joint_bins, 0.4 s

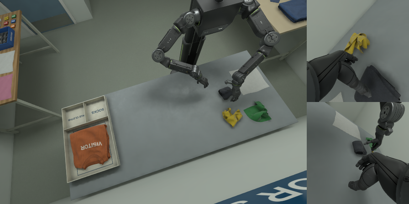R joints 41 59 -73 119 54 -42 4, 405 -142 101, 0 0 -100, 54 84 0, 46, tips 13 11 104, 18 69 106, 3 68 105, -10 69 102, -23 71 92. L joints 77 19 -112 78 50 -53 80, 568 51 71, -16 0 -99, -99 2 16, 81, tips 12 11 103, 18 -88 105, 3 -90 105, -11 -90 102, -23 -85 87. Torso joints 820. Base. Camera 857 -624 1187, -36 3 -93, 27 96 -7

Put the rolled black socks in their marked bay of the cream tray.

128 128 128 127 128 128 128 145 128 128 128 128 128 128 128 128 128 128 128 128 128 128 128 132 133 123 147 105 122 154 255 128 128 128 128 128 128 128 128 128 128 128 128 128 128 128 129 128 128 128
